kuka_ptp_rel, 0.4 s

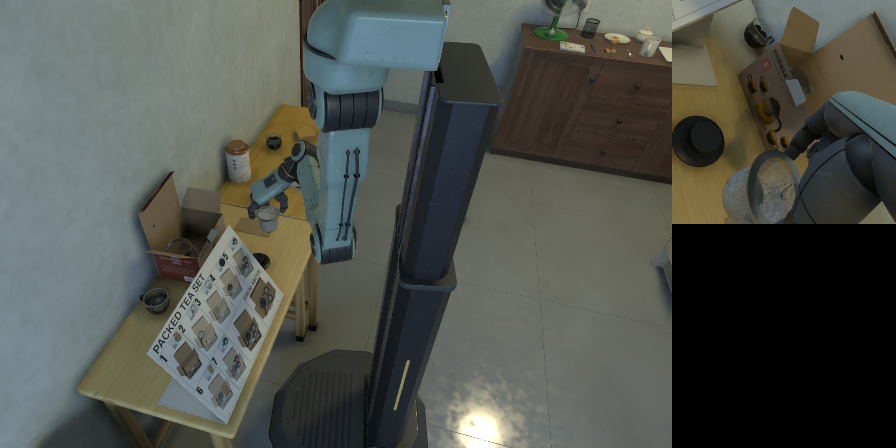R joints 73 0 101 38 -91 -99, 320 -347 875, 11 -24 -97, 91 42 0, 55, tips 20 4 149, 19 103 150, 8 53 80, -13 50 71. Torso joints 767. Base. Camera 64 755 1881, 2 -73 -68, -100 -6 4

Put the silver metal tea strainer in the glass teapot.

PTP_REL {A1 -12.94, A2 -0.22, A3 8.50, A4 -2.77, A5 0.48, A6 14.08}
GRIP(39.8)
